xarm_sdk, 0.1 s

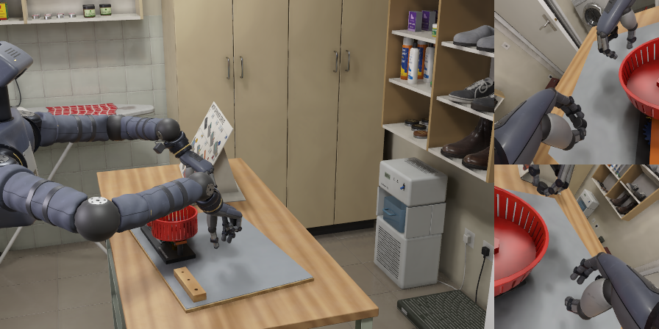R 618 -168 80, 0 0 -100, 71 71 0, 30, tips 15 24 124, 24 69 125, 6 70 125, -10 40 66, -21 39 60. L 588 64 125, 0 0 -100, -87 50 0, 14, tips 15 -33 124, 24 -62 125, 6 -62 125, -10 -42 56, -22 -42 51. Base. Camera 399 -1708 828, 18 93 -32, 98 -19 -1
right.set_servo_cartesian([617.7, -168.3, 79.8, -179.9, 0.2, 135.0])
right.set_gripper_position(270)
right.move_thumb(15.5, 24.1, 124.3)
right.move_index(23.9, 69.4, 125.4)
right.move_middle(6.0, 69.7, 125.2)
right.move_ring(-10.2, 40.4, 66.1)
right.move_little(-21.2, 39.4, 59.8)
left.set_servo_cartesian([588.1, 64.5, 124.8, -179.9, -0.2, -120.0])
left.set_gripper_position(123)
left.move_thumb(14.6, -33.1, 124.3)
left.move_index(24.2, -62.0, 125.1)
left.move_middle(6.2, -62.1, 125.1)
left.move_ring(-10.0, -42.4, 56.0)
left.move_little(-21.8, -42.1, 50.8)
base.move(0.0, 0.0, 0.0)

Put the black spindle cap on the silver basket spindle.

right.set_servo_cartesian([617.5, -168.6, 79.8, -180.0, 0.2, 135.0])
right.set_gripper_position(269)
right.move_thumb(15.8, 24.4, 124.4)
right.move_middle(5.9, 69.2, 125.1)
right.move_little(-20.9, 39.4, 59.9)
left.set_servo_cartesian([562.2, 23.7, 150.8, -180.0, -0.2, -120.1])
left.set_gripper_position(0)
left.move_thumb(16.9, -47.4, 120.1)
left.move_index(22.6, -54.4, 122.5)
left.move_middle(5.9, -55.1, 122.2)
left.move_ring(-10.4, -42.0, 56.6)
left.move_little(-21.3, -41.7, 51.6)
